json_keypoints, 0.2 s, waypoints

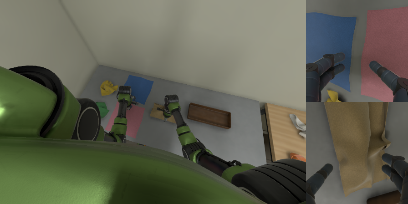R 409 -1 874, 21 1 -98, 98 2 21, 91, tips 0 -54 146, 12 54 147, -12 54 147. L 411 312 891, 38 0 -93, -93 0 -38, 45, tips 0 32 145, 12 -30 147, -12 -30 146. Base. Head 18 66. Camera 90 19 1784, 39 13 -91, 30 -95 0
{"right": {"points": [384.0, -2.0, 991.0, 354.9, -2.5, 862.0, 463.5, 0.2, 885.3], "thumb": [0.0, -54.4, 145.8], "index": [11.5, 53.6, 146.9], "middle": [-11.5, 54.1, 146.8]}, "left": {"points": [365.6, 312.6, 1002.6, 380.7, 312.3, 879.2, 440.9, 312.6, 903.7], "thumb": [0.0, 31.9, 145.1], "index": [11.5, -30.2, 146.8], "middle": [-11.5, -30.1, 146.5]}, "base": [0.0, 0.0, 0.000], "head": [0.310, 1.145]}

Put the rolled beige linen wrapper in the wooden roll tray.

{"right": {"points": [384.5, -1.8, 991.1, 354.6, -2.4, 862.2, 463.7, 0.2, 885.1], "thumb": [0.0, -54.7, 145.8], "index": [11.5, 54.0, 146.8], "middle": [-11.5, 54.2, 146.7]}, "left": {"points": [366.0, 311.9, 1002.8, 381.1, 311.6, 879.4, 441.3, 311.8, 903.9], "thumb": [0.0, 32.4, 145.1], "index": [11.5, -30.2, 146.5], "middle": [-11.5, -29.6, 146.5]}, "base": [0.1, 0.0, 0.000]}
